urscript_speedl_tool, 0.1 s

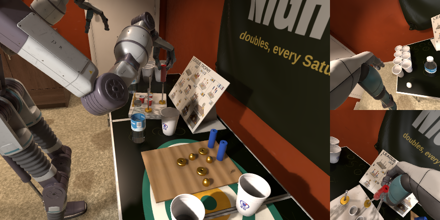R 8 367 1059, 2 100 2, 91 -3 42, 20, tips 21 38 153, 34 78 154, 9 78 154. L -418 249 1364, 1 100 2, -69 3 -72, 119, tips 21 14 152, 30 -130 154, 6 -130 154. Base. Camera 624, 2 52 86, 100 -5 0

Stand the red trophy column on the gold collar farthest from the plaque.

speedl(in_tool([-0.001, 0.006, 0.011, 0.00, 0.00, 0.00]), a=5) # right
rq_move(245) # right
set_thumb([0.000, 0.000, 0.000]) # right
set_index([0.000, 0.000, 0.000]) # right
set_middle([0.000, 0.000, 0.000]) # right
speedl(in_tool([0.000, 0.000, 0.000, 0.00, 0.00, 0.00]), a=5) # left
rq_move(0) # left
set_thumb([0.000, 0.000, 0.000]) # left
set_index([0.000, 0.000, 0.000]) # left
set_middle([0.000, 0.000, 0.000]) # left
set_base([0.000, 0.000, 0.00])
